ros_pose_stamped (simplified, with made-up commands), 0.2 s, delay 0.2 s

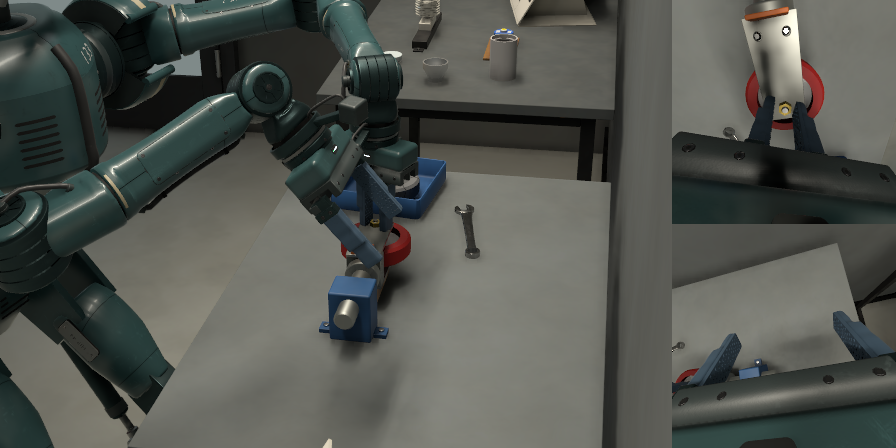R 618 -60 215, 62 15 -77, 23 -97 -1, 110. L 500 181 93, -1 0 -100, -99 16 1, 23. Base. Camera 1096 -1073 804, -41 79 -46, 89 45 -3
right_pose: {position: {x: 0.6184, y: -0.0597, z: 0.2154}, orientation: {x: -0.934, y: -0.108, z: -0.338, w: 0.042}}
right_gripper: {position: 0.1099}
left_pose: {position: {x: 0.4996, y: 0.1805, z: 0.0927}, orientation: {x: 0.650, y: -0.760, z: -0.001, w: 0.003}}
left_gripper: {position: 0.0227}
base: {forward: 0.0000, left: 0.0000, turn_left: 0.000}

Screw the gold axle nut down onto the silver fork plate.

right_pose: {position: {x: 0.6184, y: -0.0598, z: 0.2154}, orientation: {x: -0.934, y: -0.108, z: -0.338, w: 0.042}}
left_pose: {position: {x: 0.4996, y: 0.1806, z: 0.0928}, orientation: {x: 0.917, y: -0.398, z: -0.003, w: 0.000}}
base: {forward: 0.0001, left: 0.0000, turn_left: 0.000}
